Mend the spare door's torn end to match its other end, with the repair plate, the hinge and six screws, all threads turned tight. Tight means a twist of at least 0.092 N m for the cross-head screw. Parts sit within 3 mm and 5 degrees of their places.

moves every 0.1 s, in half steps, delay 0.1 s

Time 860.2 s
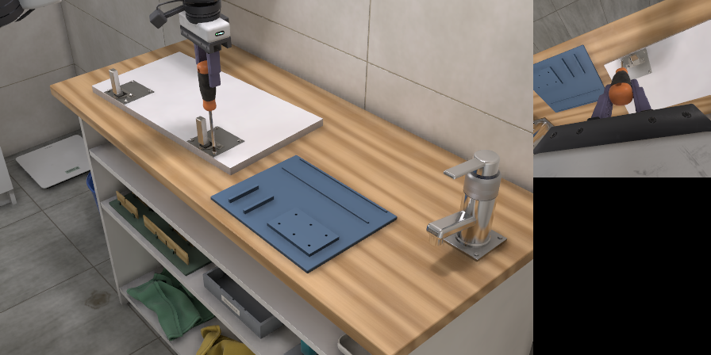C534 R466646545500600500463500593031e377598535

R499502496500620500500
R497502497500620500500
R498502499500618500500
R498502499500618500500
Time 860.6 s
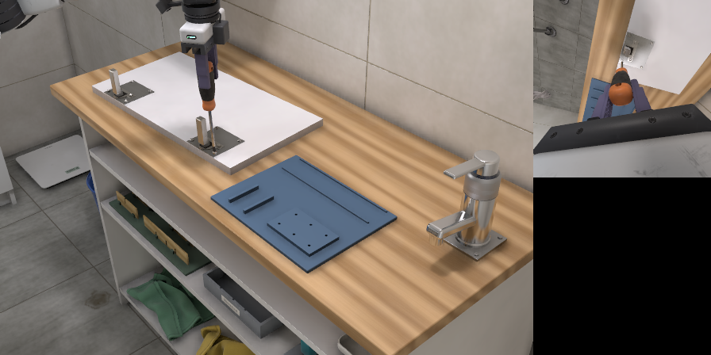C534 R466646544501600500549500587031e376602536

R496502499500620500500
R496502499500620500500
R496502501500618500500
R496502501500618502500
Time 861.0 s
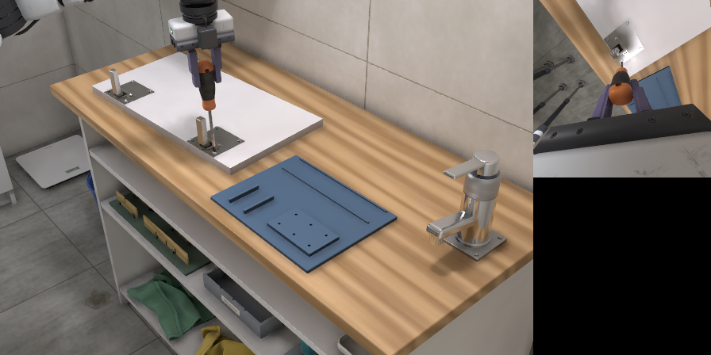C534 R465646544501600499599499517031e376605536

R496502501502620500500
R497502503502620500500
R499502504500620500500
R499502504500618500500
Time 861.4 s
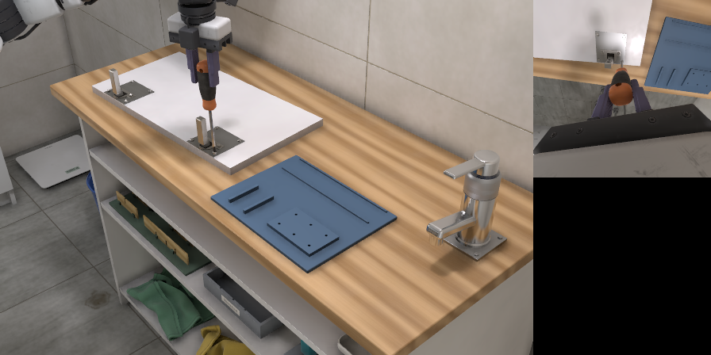C534 R464647545501600499575499434031e376607537

R499502502502610500500
R500502502502570500500
R500502502500526500500
hold
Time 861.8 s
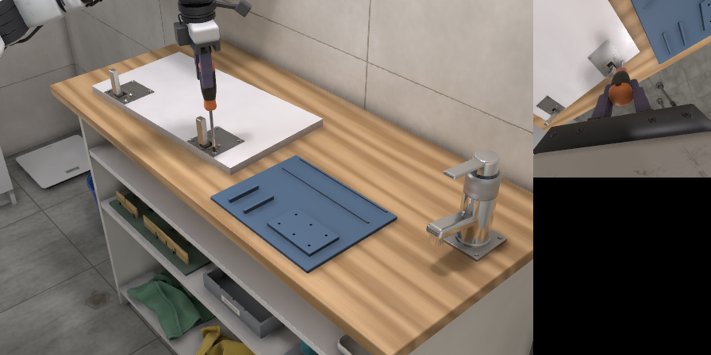C534 R464647545500600499531499405031e376608537

hold
R500496500500494500500
R501492498500482500500
R501492498500444500500
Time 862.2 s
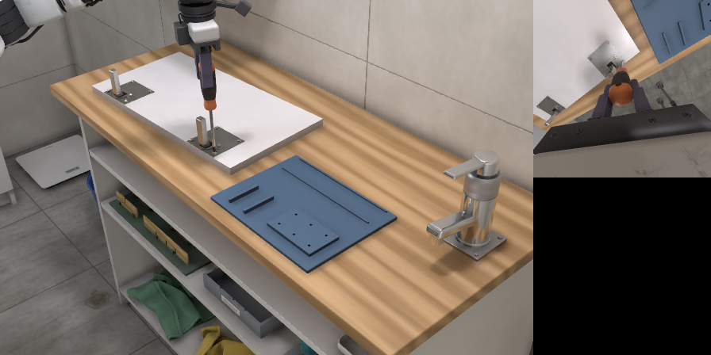C534 R464646545500600499534499406031e376608537

R501496496500406500500e495466495
R501498498500388500500
R501498498500384500500
R503500497498384500500
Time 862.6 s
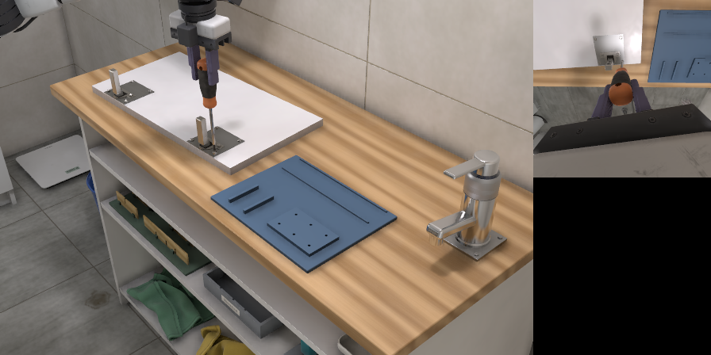C534 R464646545501600500591499459031e375602536

R503500497498384500500
R504498499500384500500
R502498500500384500500
R504500501500384500500
